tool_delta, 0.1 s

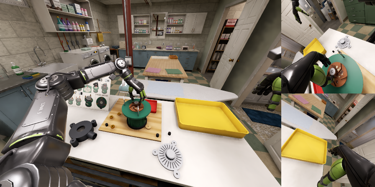R 470 214 290, 0 100 -1, 50 1 87, 96, tips 15 -12 123, 21 106 124, 4 106 125, -13 107 122, -28 104 102. L -25 349 465, -1 100 0, -93 -1 38, 37, tips 15 -21 125, 23 -73 126, 6 -73 125, -10 -40 66, -21 -39 60. Base. Camera 1423, 0 55 84, 100 0 0

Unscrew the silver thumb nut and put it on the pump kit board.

R500500500 L500501515499500500479t500487500i500512500m500512500r500500500l500500500 B500500500
